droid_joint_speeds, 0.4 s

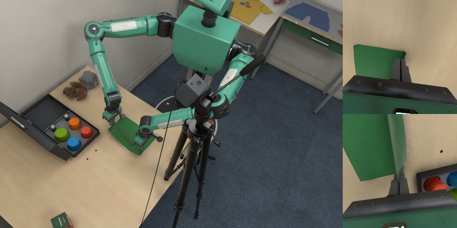R joints 93 48 -122 99 -102 57 -24, 603 -303 79, 15 -3 -99, 97 -17 15, 2. L joints 90 0 -120 68 -84 56 -31, 654 -72 80, 12 -6 -99, 98 -17 13, 2. Torso joints 627. Base. Camera 1292 260 1418, -56 -17 -81, -43 90 11

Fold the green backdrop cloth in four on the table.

[-0.03, 0.13, -0.08, 0.41, -0.72, -0.05, 0.61, 1.00, 0.17, 0.06, -0.24, 0.60, -0.63, -0.31, 0.84, 1.00, -0.008, 0.000, 0.000, 0.000]
